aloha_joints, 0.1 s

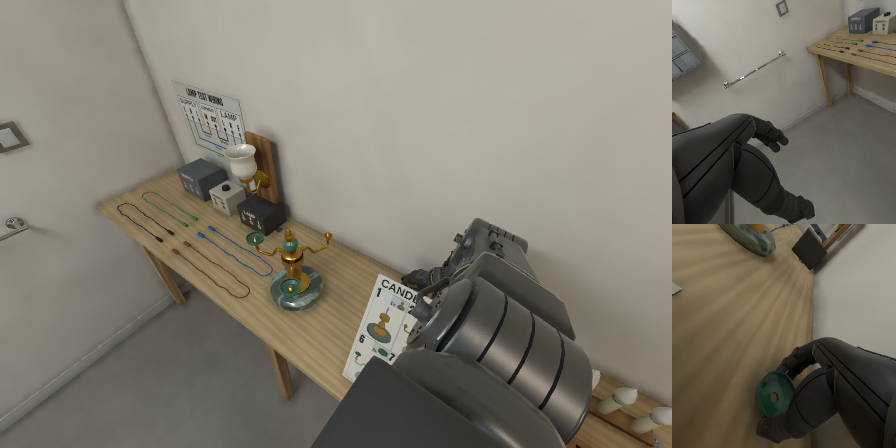R joints 15 68 -98 43 66 30 41, 238 -653 815, -1 -7 -100, 98 -18 0, 51, tips 13 5 105, 20 67 106, 5 71 106, -8 34 56, -17 33 50. L joints 3 96 -31 131 45 -31 70, 403 300 1098, 0 -27 -96, -100 -1 0, 65, tips 13 -1 104, 20 -78 106, 5 -78 105, -8 -34 55, -18 -33 50. Torso joints 917. Base. Head -53 41. Camera 103 -68 1595, 46 -60 -66, -79 -61 0
[0.052, 1.675, -0.548, 2.294, 0.786, -0.543, 1.227, 0.81, 0.013, -0.001, 0.104, 0.020, -0.078, 0.106, 0.005, -0.078, 0.105, -0.008, -0.034, 0.055, -0.018, -0.033, 0.050, 0.256, 1.190, -1.705, 0.750, 1.160, 0.530, 0.714, 0.64, 0.013, 0.005, 0.105, 0.020, 0.067, 0.106, 0.005, 0.071, 0.106, -0.008, 0.034, 0.056, -0.017, 0.033, 0.050, 0.917, 0.000, 0.000, 0.000, -0.919, 0.721]

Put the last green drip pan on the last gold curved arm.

[0.052, 1.675, -0.548, 2.294, 0.786, -0.543, 1.227, 0.81, 0.013, -0.001, 0.105, 0.020, -0.077, 0.105, 0.005, -0.078, 0.105, -0.009, -0.034, 0.055, -0.017, -0.033, 0.050, 0.256, 1.190, -1.705, 0.750, 1.160, 0.530, 0.714, 0.43, 0.013, 0.015, 0.104, 0.019, 0.065, 0.105, 0.005, 0.066, 0.105, -0.008, 0.034, 0.055, -0.017, 0.033, 0.049, 0.917, 0.000, 0.000, 0.000, -0.918, 0.721]
